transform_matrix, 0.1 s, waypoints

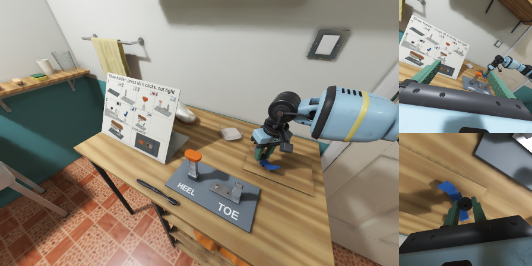R 547 -271 67, 2 1 -100, -11 99 0, 28. L 403 338 294, 76 -65 -7, -62 -75 26, 110. Base. Camera 216 -7 470, 77 -7 -64, -8 -100 0
right matrix: -0.994 -0.112 0.018 0.547 -0.112 0.994 0.007 -0.271 -0.018 0.004 -1.000 0.067; gripper: 0.028
left matrix: 0.218 -0.615 0.758 0.403 0.152 -0.745 -0.649 0.338 0.964 0.257 -0.069 0.294; gripper: 0.110
base: 0.000 0.000 0.000

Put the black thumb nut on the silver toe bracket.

right matrix: -0.962 -0.274 0.017 0.532 -0.274 0.962 0.009 -0.220 -0.018 0.004 -1.000 0.067; gripper: 0.001
left matrix: 0.220 -0.615 0.757 0.403 0.153 -0.745 -0.649 0.338 0.963 0.259 -0.070 0.292
